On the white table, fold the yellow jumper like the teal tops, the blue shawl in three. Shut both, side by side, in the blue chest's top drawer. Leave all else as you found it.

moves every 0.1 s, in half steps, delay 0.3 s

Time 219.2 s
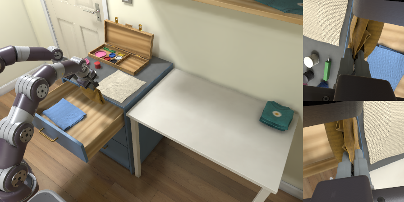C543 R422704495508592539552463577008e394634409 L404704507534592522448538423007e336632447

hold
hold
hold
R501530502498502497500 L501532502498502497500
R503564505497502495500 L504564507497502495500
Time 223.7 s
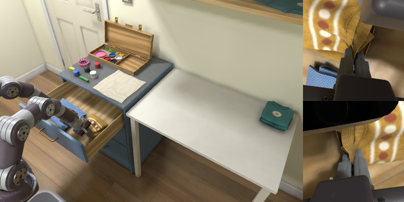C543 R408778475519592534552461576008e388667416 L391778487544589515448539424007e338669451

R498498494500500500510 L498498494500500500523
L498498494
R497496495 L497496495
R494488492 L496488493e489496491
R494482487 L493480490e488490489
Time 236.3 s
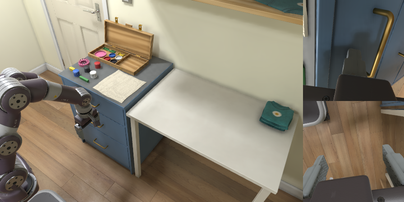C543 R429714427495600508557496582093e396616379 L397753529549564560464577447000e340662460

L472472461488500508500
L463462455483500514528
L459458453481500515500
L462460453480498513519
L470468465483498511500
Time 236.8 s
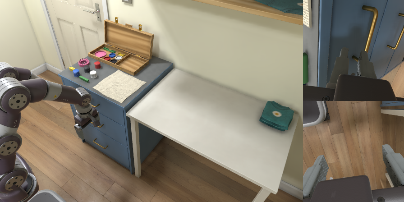C543 R429714427495600508557496582093e396616379 L390746520544572554459569441037e336650455

Re501502502 L479478476488500511500e494464494
Re501502502 L482484481491500508500e502466503
Re501502502 L485484481492500506500e503464505
L485482481492498506512
L486484478492500506500
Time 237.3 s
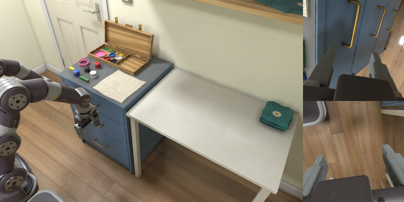C543 R429714427495600508557496582093e396616379 L383738511536582544453557433056e332637451

L483486482492500506500
L481486486493498507500
L481486486493498507500
L484486484493500507500
L484486484493500504500
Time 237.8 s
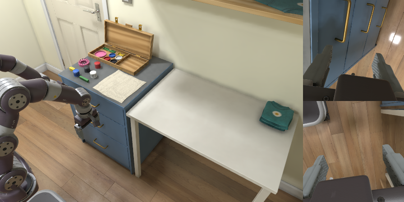C543 R429714427495600508557496582093e396616379 L379734507532587538451550428068e331631449

L484486484493500504500
L478480478489500509513
L462466465481500515500
L448454451476498518514
L443448444474498519500
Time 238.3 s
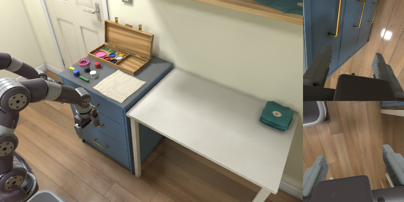C543 R429714427495600508557496582093e396616379 L374730502526591532448541425080e328627446

L452456450476500518500
L475476473486500512500
hold
hold
L499498498
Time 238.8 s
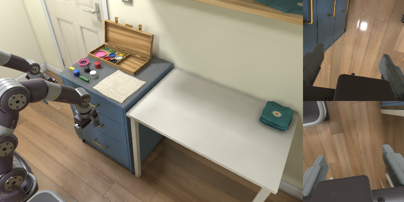C543 R429714427495600508557496582093e396616379 L362719491511598515444518419094e322620440

hold
hold
hold
hold
hold
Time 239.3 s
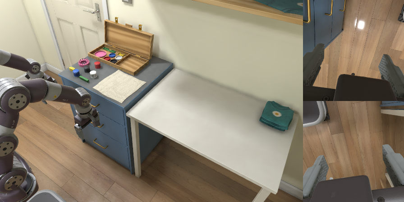C543 R429714427495600508557496582093e396616379 L362719491510598514444518419094e322620440

hold
hold
hold
hold
hold
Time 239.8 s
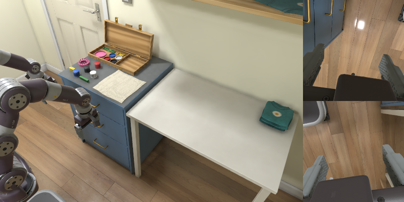C543 R429714427495600508557496582093e396616379 L362719491510598514444517419094e322620440

hold
hold
hold
hold
hold
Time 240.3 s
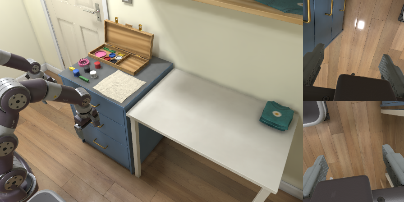C543 R429714427495600508557496582093e396616379 L362719491510598514444518419094e322620440

done
